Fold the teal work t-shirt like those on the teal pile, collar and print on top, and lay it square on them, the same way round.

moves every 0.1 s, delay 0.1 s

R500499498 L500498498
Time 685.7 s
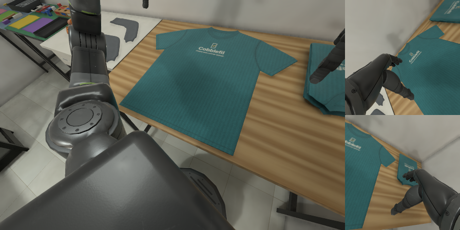C559 R562542297500600500573500568096t515488623i521606624m504606625r487607622l472604602e599520230 L487535370500600500427500432096t515512623i521394624m504394625r487393622l472396602e428551345 E547554

B500500502
B500500507
L500499499 B501500514
B502500521
B502499527
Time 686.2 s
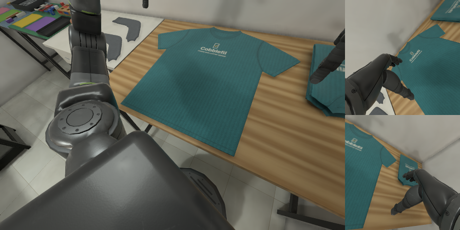C559 R562542297500600500573500568096t515488623i521606624m504606625r487607622l472604602e599520230 L487535370500600500426500432096t515512623i521394624m504394625r487393622l472396602e428551345 E547554

B502499534
B503499541
B504499547
B504499552
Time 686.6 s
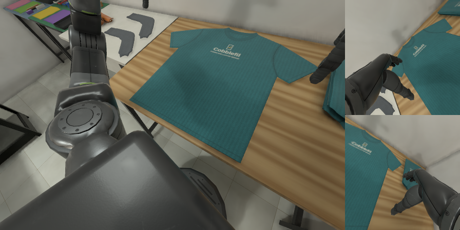C559 R562542297500600500573500568096t515488623i521606624m504606625r487607622l472604602e599520230 L487535370500600500427500432096t515512623i521394624m504394625r487393622l472396602e428551345 E547554

B504499558
B504499563
B505499568
B505499572
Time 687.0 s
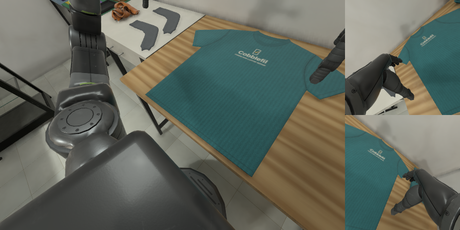C559 R562542297500600500573500568096t515488623i521606624m504606625r487607622l472604602e599520230 L487535370500600500427500432096t515512623i521394624m504394625r487393622l472396602e428551345 E547554

R500499499 B505499574
B506499577
B506499581
B506499582
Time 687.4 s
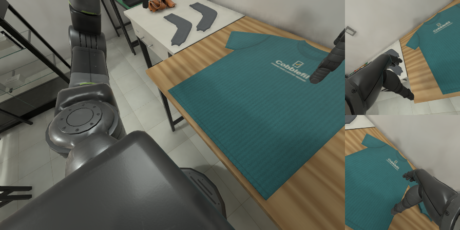C559 R562542297500600500573500568096t515488623i521606624m504606625r487607622l472604602e599520230 L487535370500600500426500432096t515512623i521394624m504394625r487393622l472396602e428551345 E547554

B506499583
B506499586
B506499585
B506499585
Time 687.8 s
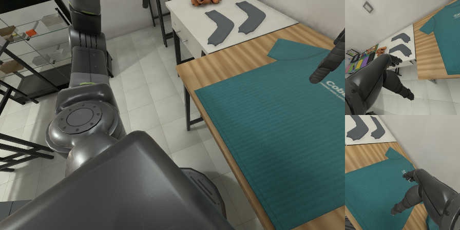C559 R562542297500600500573500568096t515488623i521606624m504606625r487607622l472604602e599520230 L487535370500600500427500432096t515512623i521394624m504394625r487393622l472396602e428551345 E547554

B506498584
B506498583
B506499579
B506499578
